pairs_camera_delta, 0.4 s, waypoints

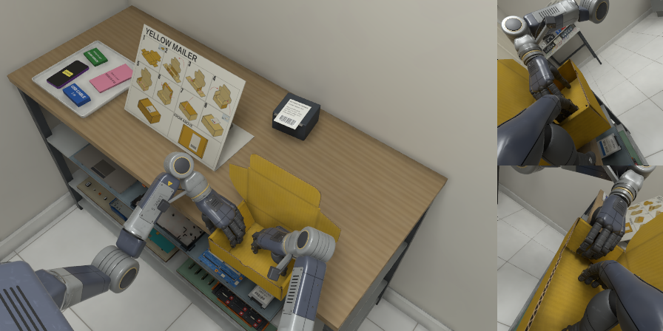R 55 249 1246, 0 62 78, -70 -56 44, 81, tips 15 -2 125, 21 93 126, 4 96 125, -12 96 122, -27 97 106. L -71 191 1284, 12 69 72, -80 -37 48, 59, tips 15 -13 125, 21 -87 125, 4 -87 126, -13 -85 122, -27 -82 110. Base. Camera 2011, 0 -63 -78

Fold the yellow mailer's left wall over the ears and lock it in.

R: position x=+1 y=+10 z=+10 rotation rx=-0.9 ry=-0.1 rz=+0.1 grip=-15 thumb thumb_x=+0 thumb_y=+6 thumb_z=+1 index index_x=-1 index_y=+0 index_z=+0 middle middle_x=+0 middle_y=-1 middle_z=+1 ring ring_x=+0 ring_y=+0 ring_z=+0 little little_x=+0 little_y=+0 little_z=+0 | L: position x=+1 y=+0 z=+2 rotation rx=-0.1 ry=-0.4 rz=+0.3 grip=-6 thumb thumb_x=+0 thumb_y=-6 thumb_z=+0 index index_x=+0 index_y=+1 index_z=+0 middle middle_x=+0 middle_y=+1 middle_z=+0 ring ring_x=+0 ring_y=-1 ring_z=+0 little little_x=+0 little_y=+1 little_z=+0 | base forward=+0 left=+0 turn_left=+0.0
